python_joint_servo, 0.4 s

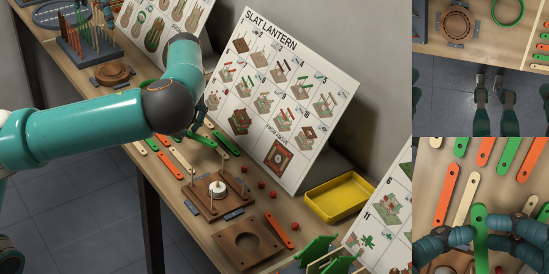R joints 128 73 -98 102 104 -76 36, 530 -221 77, 1 0 -100, 96 29 0, 10, tips 0 -15 129, 12 13 131, -12 13 131. L joints 136 61 -75 91 -67 104 -27, 509 129 263, 0 0 -100, 0 -100 0, 126, tips 0 75 145, 12 -74 147, -12 -74 147. Torso joints 360. Base. Camera -110 -1078 953, 49 60 -64, 77 -63 0
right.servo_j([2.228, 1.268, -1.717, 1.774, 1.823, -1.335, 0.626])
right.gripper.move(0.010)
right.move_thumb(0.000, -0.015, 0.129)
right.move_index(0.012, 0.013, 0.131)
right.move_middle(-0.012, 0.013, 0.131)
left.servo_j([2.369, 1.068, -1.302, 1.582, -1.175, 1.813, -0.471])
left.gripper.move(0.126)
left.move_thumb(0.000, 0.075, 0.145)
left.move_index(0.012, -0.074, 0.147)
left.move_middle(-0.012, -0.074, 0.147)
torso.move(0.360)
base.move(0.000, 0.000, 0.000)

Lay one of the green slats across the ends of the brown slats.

right.servo_j([2.248, 1.424, -1.672, 1.870, 1.836, -1.412, -0.027])
right.gripper.move(0.000)
right.move_thumb(0.000, -0.012, 0.127)
right.move_index(0.012, 0.011, 0.130)
right.move_middle(-0.012, 0.011, 0.129)
left.servo_j([2.370, 1.068, -1.302, 1.583, -1.175, 1.814, -0.470])
